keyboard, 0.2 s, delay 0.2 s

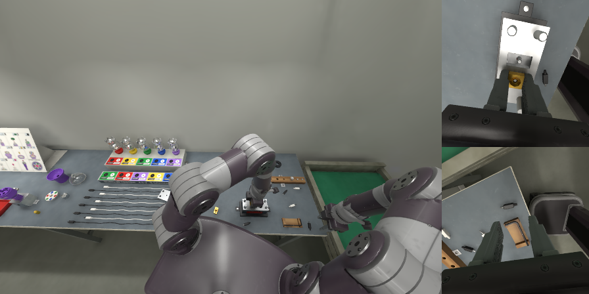R 465 738 174, -1 100 0, -25 0 -97, 42. L 165 775 278, 0 100 0, -3 0 -100, 24. Base. Camera 867, 0 76 65, 100 0 0

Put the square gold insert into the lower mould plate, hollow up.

L> r2 z39
